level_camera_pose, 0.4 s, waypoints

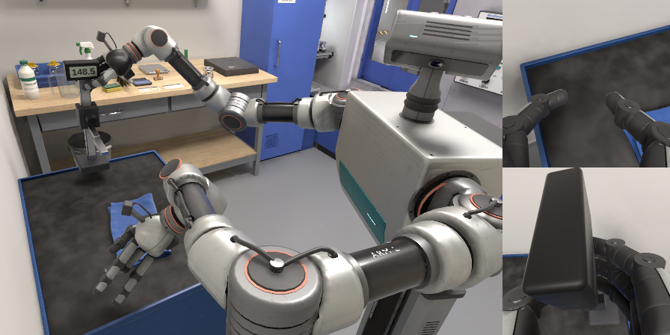R -456 335 981, -71 49 -51, -58 0 81, 9, tips 0 -15 145, 23 9 146, 0 11 147, -23 13 147. L -250 551 523, -79 60 -12, -16 -1 99, 37, tips 0 28 145, 23 -103 129, 0 -26 146, -23 -103 129. Base. Camera 1624, 4 51 86, 100 -7 0
R386584495429549449442500581009t500500500i500500500m500500500r500500500 L437638381421560488484499599037t500500500i500500500m500500500r500500500 B500500500

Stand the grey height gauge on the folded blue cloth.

R397578483434548442434500575000t500522489i500490495m500488495r500487494 L438637380420559488484499599037
